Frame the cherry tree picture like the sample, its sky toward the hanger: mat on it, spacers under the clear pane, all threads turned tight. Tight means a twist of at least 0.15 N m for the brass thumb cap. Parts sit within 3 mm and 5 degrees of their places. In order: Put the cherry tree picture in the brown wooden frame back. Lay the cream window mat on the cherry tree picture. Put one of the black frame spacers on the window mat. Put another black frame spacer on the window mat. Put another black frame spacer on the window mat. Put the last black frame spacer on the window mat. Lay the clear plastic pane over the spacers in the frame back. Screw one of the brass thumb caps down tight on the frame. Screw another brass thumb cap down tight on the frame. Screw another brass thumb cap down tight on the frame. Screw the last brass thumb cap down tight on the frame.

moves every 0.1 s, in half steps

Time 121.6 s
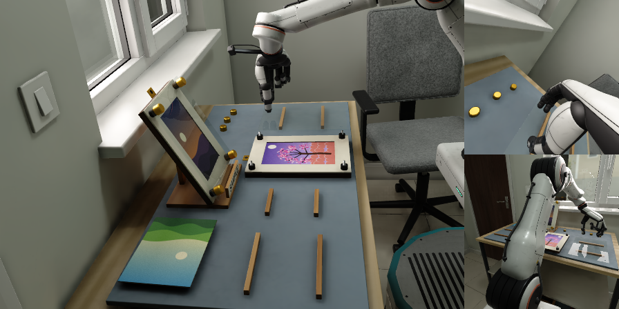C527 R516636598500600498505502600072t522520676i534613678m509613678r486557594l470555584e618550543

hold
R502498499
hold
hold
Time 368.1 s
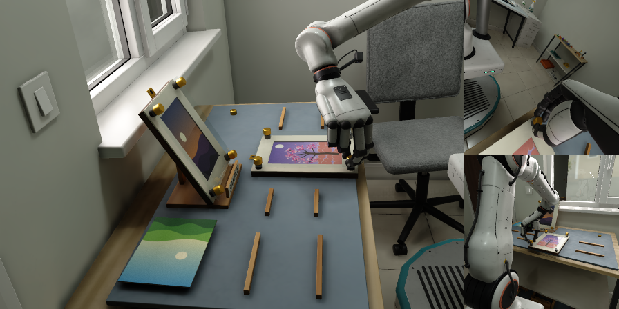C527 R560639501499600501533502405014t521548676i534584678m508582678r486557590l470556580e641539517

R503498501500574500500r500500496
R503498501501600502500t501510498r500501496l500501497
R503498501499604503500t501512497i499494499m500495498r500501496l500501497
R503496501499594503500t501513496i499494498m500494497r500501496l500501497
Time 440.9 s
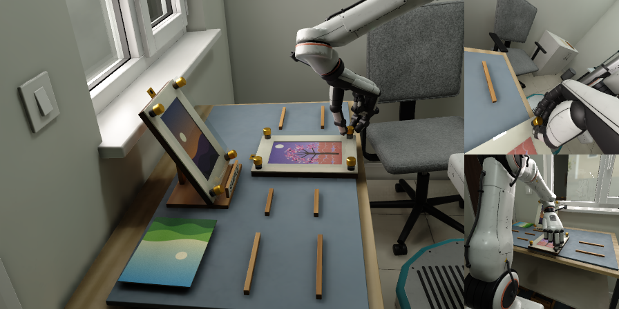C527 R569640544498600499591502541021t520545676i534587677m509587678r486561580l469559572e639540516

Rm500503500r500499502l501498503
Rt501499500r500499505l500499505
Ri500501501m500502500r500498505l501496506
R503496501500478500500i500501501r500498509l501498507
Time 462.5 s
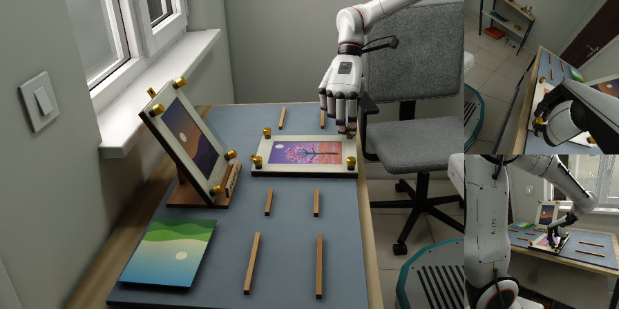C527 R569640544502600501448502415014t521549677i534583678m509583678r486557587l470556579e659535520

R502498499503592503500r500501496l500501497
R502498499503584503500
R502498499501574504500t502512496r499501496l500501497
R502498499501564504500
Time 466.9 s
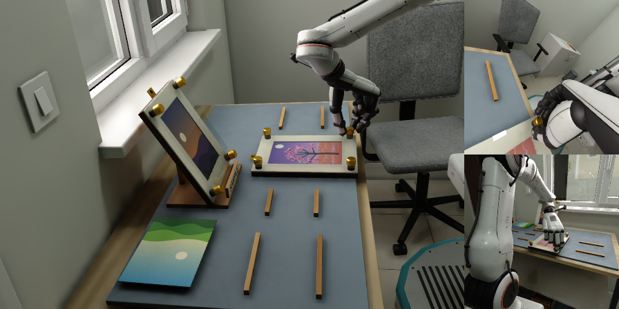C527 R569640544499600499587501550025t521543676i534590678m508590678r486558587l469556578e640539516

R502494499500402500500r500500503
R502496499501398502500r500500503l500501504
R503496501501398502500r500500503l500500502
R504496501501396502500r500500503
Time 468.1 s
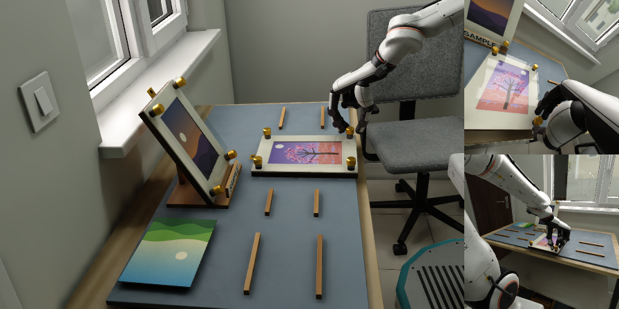C527 R570640543503600499419503559026t521543676i534590678m508590678r486558593l470555584e692538509

R499496504499460504500
R501498504501464502500
R501500504501464502500
R501498502498464501500
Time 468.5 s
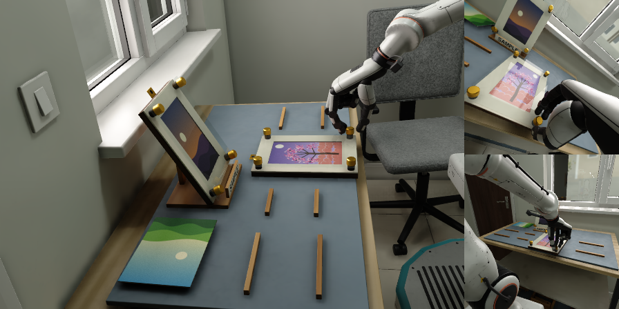C527 R570640544502600500406502533026t521543676i534590678m508590678r486558593l470555584e692538505

R501498502498464501500
R501500502498464501500
R501500502498462501500
R499498503498460501500
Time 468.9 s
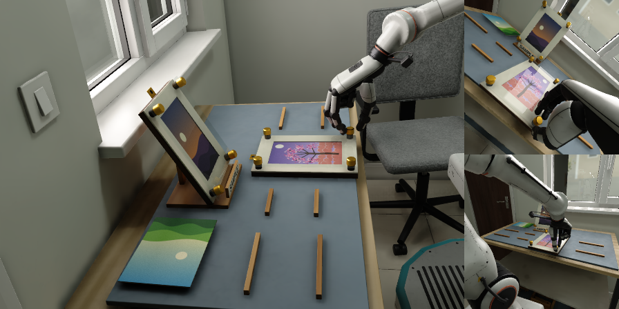C527 R570640544502600500400502505026t521543676i534590678m508590678r486558593l470555584e688537504

R498498501500454500500
R498498501500450500500
R501500502498444501500
R501502502498436501500
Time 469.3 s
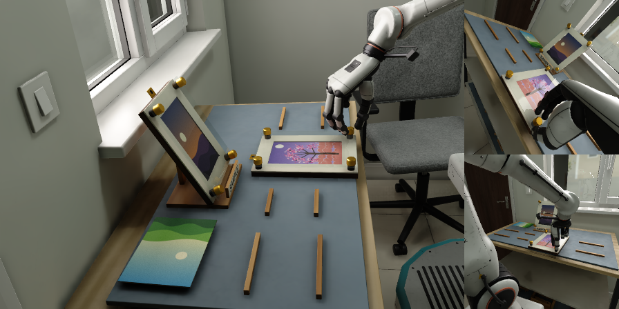C527 R570639544502600501405502468026t521543676i534590678m508590678r486558593l470555584e679535507

R501502502497426499500
R501502502499418498500
R501500502499412498500
R501502502499404496500
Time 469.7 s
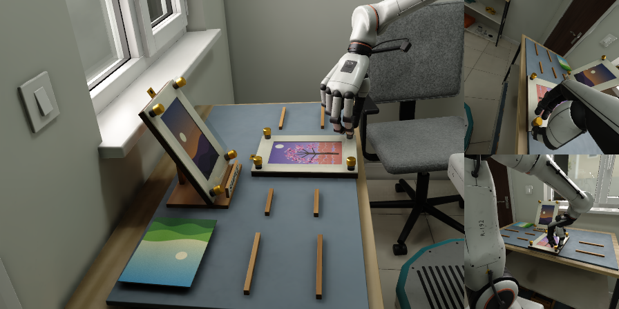C527 R569639544499600503441502419026t521543676i534590678m508590678r486558593l470555584e663535517

R501506502499408496500t500502500i500498500m500498500
R501506502499442496500t500505500i500496500m500496500
Ri500496500m500496500
R503500501499498496500t500504500i500496500m500496500
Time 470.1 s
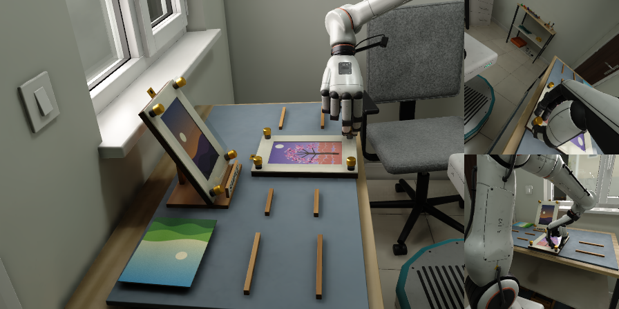C527 R569640544499600502481502402019t521546677i534586678m508586678r486558593l470555584e652537525

R502500499t500504500i500496500m500496500
Rt500499500i500495500m500496500
Rt500501500i499500500m501500500
Rt501506498i499499499m500499499r500500499l501500499
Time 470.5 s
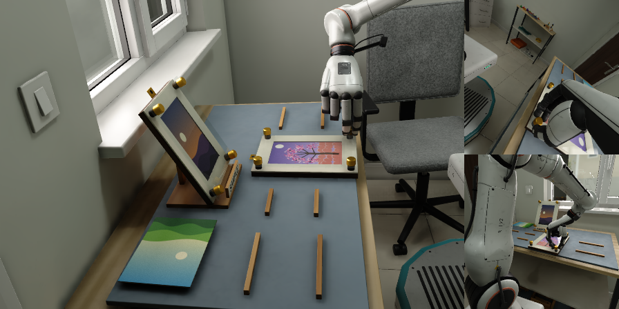C527 R569640544500600501481501402016t521546677i534584678m509584678r486558593l470555584e651537525

Rt501512497i499497499m500497498r500500496l501501496
Rt501513496i499495498m500495497
R502500499500506500500m500495498r500500496l501501496
R502500499500542500500t501512497i499494498m500494498r500500496l501501497
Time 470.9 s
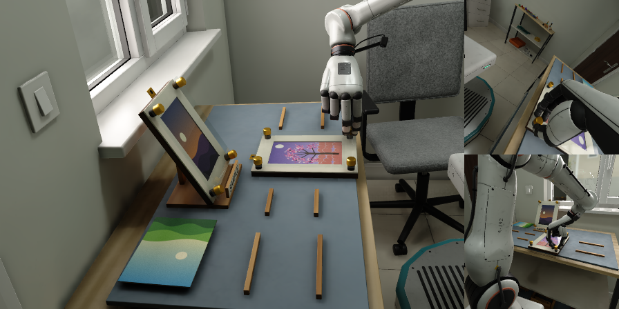C527 R569640544501600501475501403014t521548676i534583677m509584677r486558589l470556580e651537525

R502498499500580500500r500500496l501501497
R502498499501596502500r499501496l500501497
R502500499503596501500r499501496l500501497
R502498499503588501500
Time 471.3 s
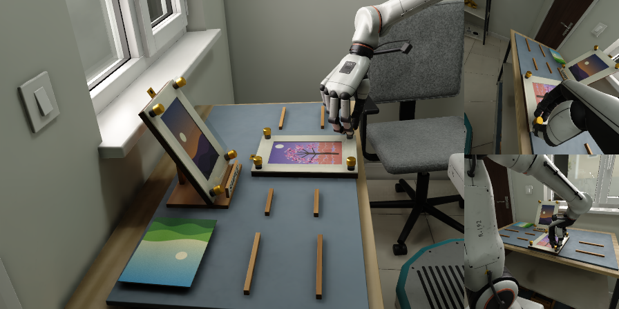C527 R570640544503600500419503441014t521549676i534583678m509584678r486558584l470558576e667534515

R502498499501578504500r500501496l500501497
R502500499501568504500
R502498499503558503500
R502500499503554501500t502512497r500502498l500501499
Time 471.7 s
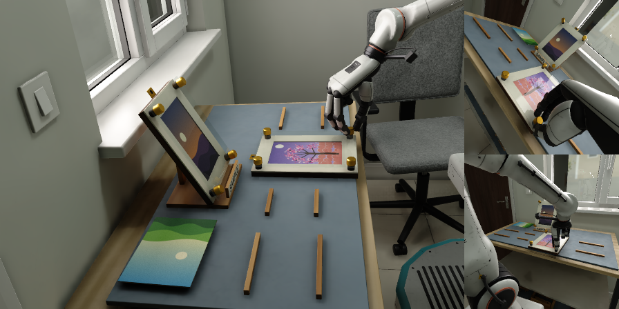C527 R570640544502600499401502487014t521549676i534583678m509584678r486559581l469559573e681536506

R502500499503548501500
R502500499503542501500
R502500499503538501500
R502500499502536499500
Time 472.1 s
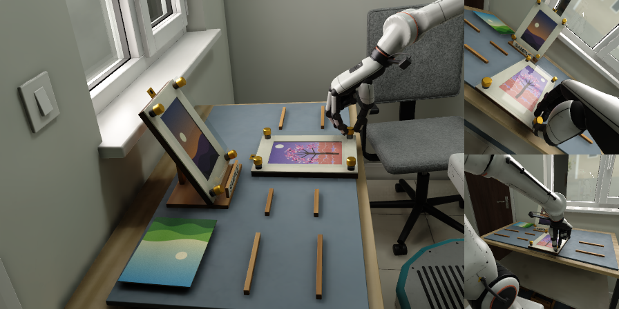C527 R570640544502600499402502519013t521549677i534584678m509584678r486561580l469560572e689537504

R500500500502536499500
R500500500500534500500
R502500499500534500500
R500500500502536499500
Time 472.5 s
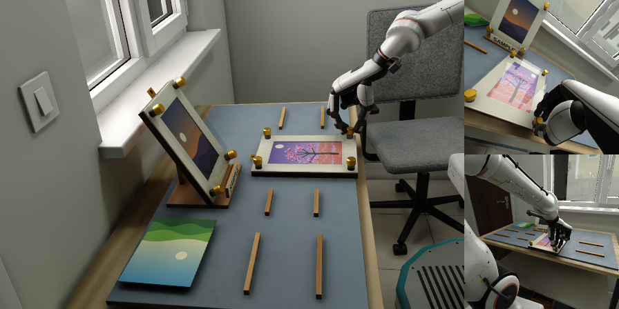C527 R570640544501600499410502544013t521549677i534584678m509584678r486561580l469560572e693538506

R500500500502538499500
R500500500499542498500
R500500500499546498500
R500500500500554500500
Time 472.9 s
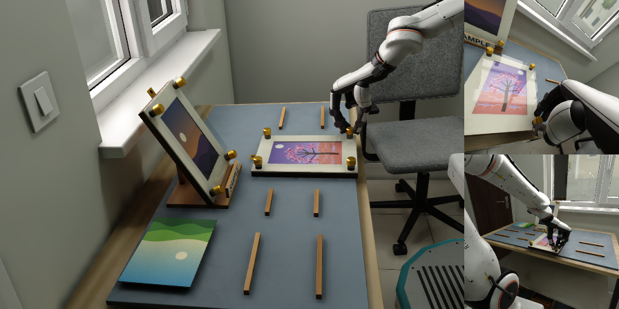C527 R570640544501600498429502571014t521549677i534584678m509584678r486561580l469560572e692537509

R500500500500566500500
R500500500501574497500
R500500500501586497500
R500500500499598498500
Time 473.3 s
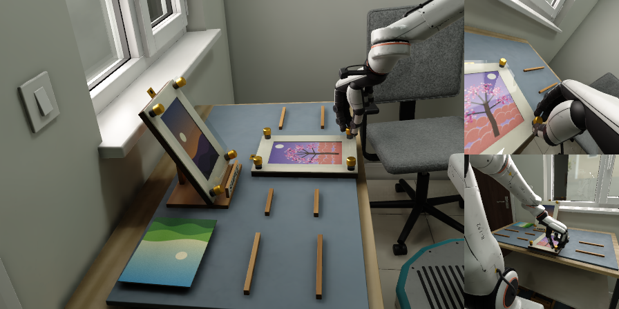C527 R569640544499600499482501598014t522549677i534584678m509584678r486561580l469560572e679535513

R500500500499604496500
R499500503499602496500
R501500502497602497500
R501500502497600497500
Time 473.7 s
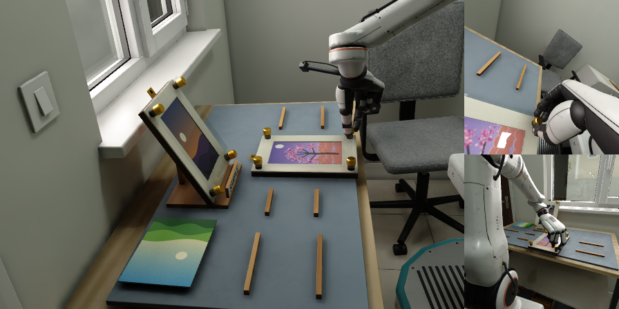C527 R569640544498600499555502583014t521548677i534583678m509583678r486561580l469560572e655535513

R501500502497604497500
R500500500497596499500
R500500500497558499500
R503500501497520499500
